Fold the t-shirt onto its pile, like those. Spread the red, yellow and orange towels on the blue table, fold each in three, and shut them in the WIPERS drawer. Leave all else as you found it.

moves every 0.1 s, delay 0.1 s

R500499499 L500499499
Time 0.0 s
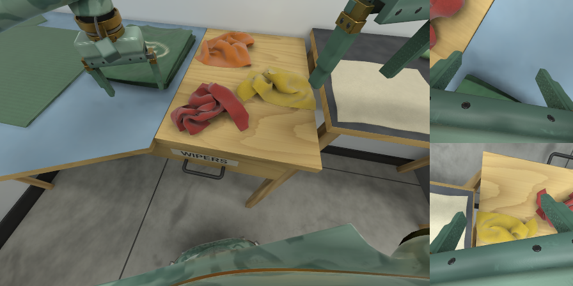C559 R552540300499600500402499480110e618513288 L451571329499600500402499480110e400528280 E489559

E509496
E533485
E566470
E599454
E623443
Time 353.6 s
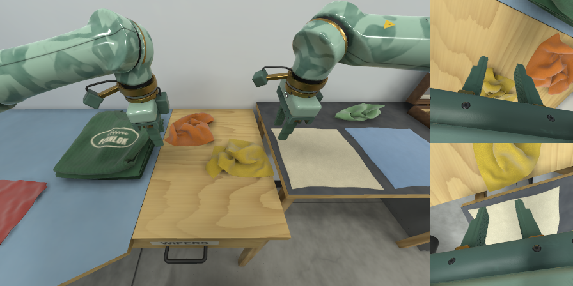C546 R544572330500599514500486599040e607517286 L464574325500600509483491598040e399532293 E500546

hold
R500502499499500500494 L508501499500501500494
R499504499 L517502499499502500500
R500509499498500500500 L527505500498503500500
R500513498497500500500 L534509500498503500500
R499517498496499500500 L538514500498504500500
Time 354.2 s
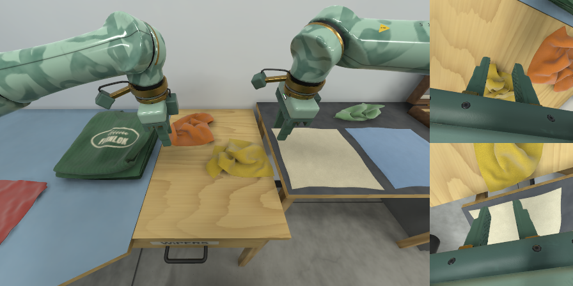C546 R543574330500599512500488599034e606518287 L470575325500600507485493599034e404532296 E500546

R498520498496499500500 L539517500498505500500
R498523498495500500500 L538520500498505500500
R499524498496500500500 L536522500498505500500
R499526498497500500500 L531525500498505500500e529522507
R499526498497500500500 L526526501499504499500e524524505
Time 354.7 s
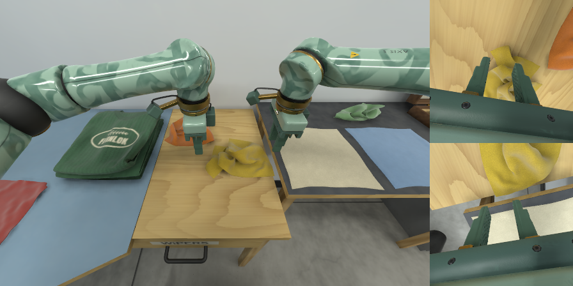C546 R543585329500600504499496600034e605523290 L490585326499600502494498600034e423538303 E500546

R499521498497500500500 L519522501499503499500e519520503
R499515499 L513517500499502500500
R500507499 L506508500
hold
hold
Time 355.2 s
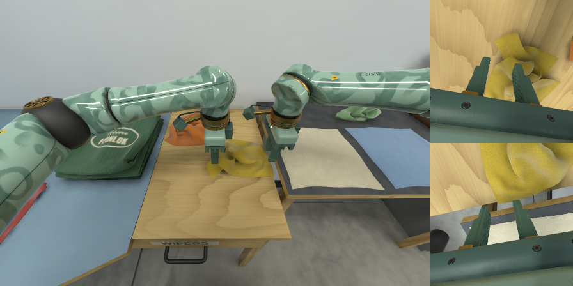C546 R542595329500600500499500600034e604529292 L500595326499600500499500600034e432546304 E500546

hold
R501505500500500500497 L500504500500501499493
R502510500 L500510500
R504516501 L500516500
R505520501 L500521501
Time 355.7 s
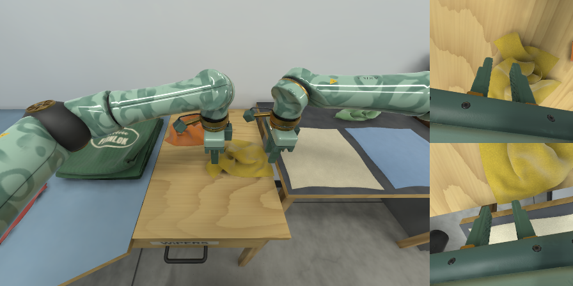C546 R543597329500600500499500600031e604530292 L500597326500600500500500600027e432548304 E500546

R504524501 L501524501
R503526502 L500527502
R502525502500499500500 L500526502501501500500
R502522502 L500523501
R501517501 L500518501
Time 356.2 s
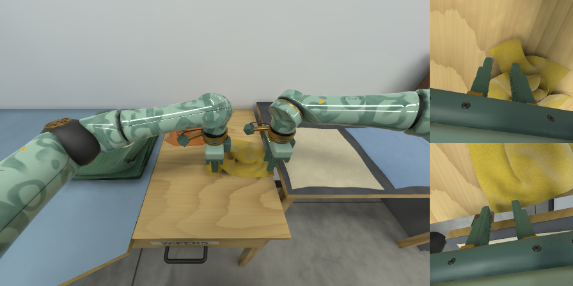C546 R545610330500600500499500600031e604537293 L500611327500600500500500600027e432557303 E500546

R500512501 L500513501500501500500
R500506500 L500506500
hold
hold
hold
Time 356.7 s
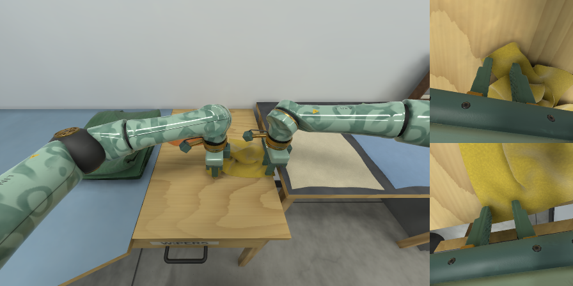C546 R545616331500600500499500600031e603540293 L500616328500600500501500600027e433561302 E500546

R500501499 L500501499
R500502499 L500502499
R500502500 L500503499
R500502500 L500503500
R499502499 L500503500
R500502499 L500503499
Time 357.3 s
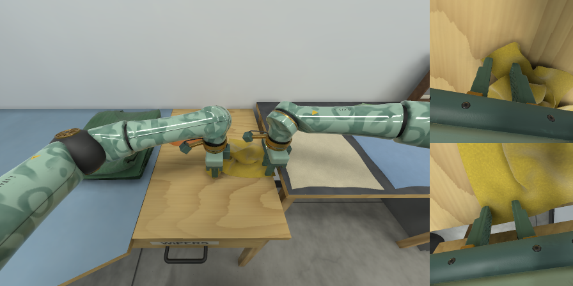C546 R545617331500600500499500600031e603541293 L500617328500600500501500600027e433562302 E500546

R500502500
R500503500
L500503499
hold
hold
R500502500500500500490 L500503499499500500490
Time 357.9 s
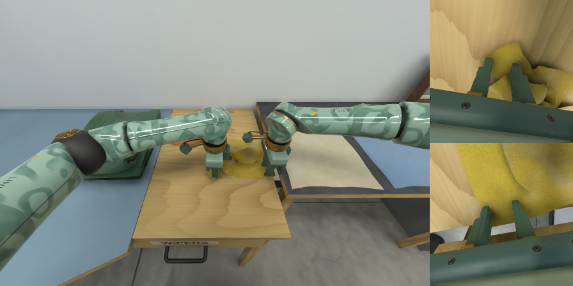C546 R545618331500600500499500600031e603541294 L500618328500600501501499600027e433562302 E500546

R500502500500500500490 L500503499499500500490
R500502500500500500490 L499503499499500500491
R501502499500500499490 L499503499499500500491
R501503500500500499490 L500503499499500500495
R500502500500500500494
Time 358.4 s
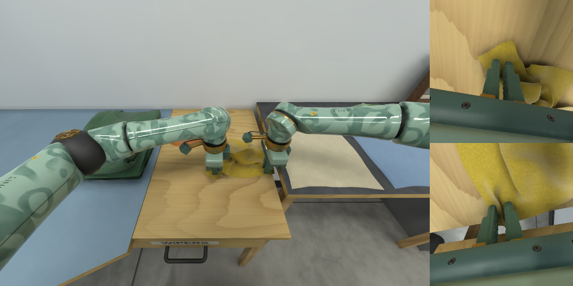C546 R545618331500600500498500600011e603541294 L500618328501600501501499600007e433562302 E500546

R500502500500500500495
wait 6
R500503500
hold
hold
R501502500
hold
hold
hold
R500503500
hold
hold
R500502500
hold
hold
hold
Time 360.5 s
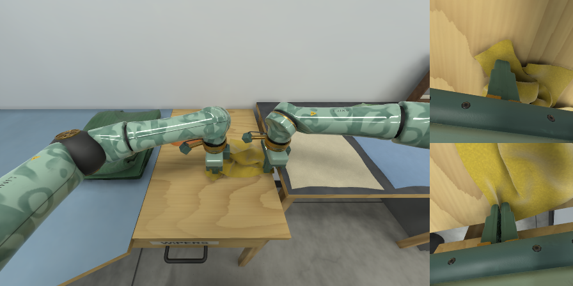C546 R545618331500600500498500600003e603541294 L500618328501600500501500600000e433562302 E500546

hold
hold
R501503500
hold
R500502500
hold
L499504499
hold
R500503500 L500503499
hold
hold
R501502500
hold
hold
R500503500
hold
hold
R500502500 L499504499
hold
L500503499
hold
R501503500
hold
R500502500
hold
hold
hold
R501503500
hold
hold
R500502500
L499504499
hold
R501503500 L500503499
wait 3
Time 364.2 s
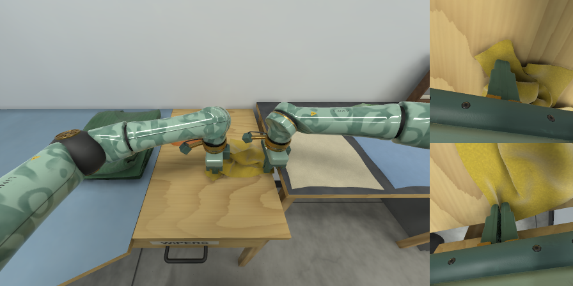C546 R545618331500600500498500600003e603541294 L500618328501600500501500600000e433562302 E500546

R500502500
hold
hold
L500493499500497501500
L499486498499495502500
L500489498499496501500
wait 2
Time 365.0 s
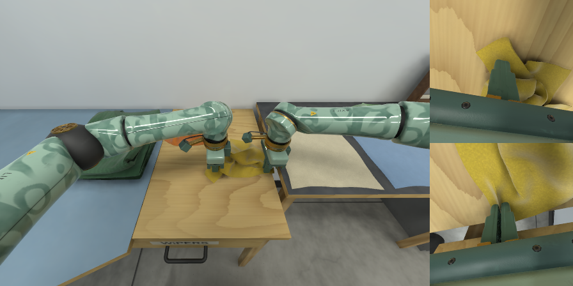C546 R545618331500600500498500600003e603541294 L500614328499600500496500600000e433559303 E500546

hold
L499498500500497500540
L499497500500494500540
L499496499500490500540
L499495498500486500525
L499495498500484500500
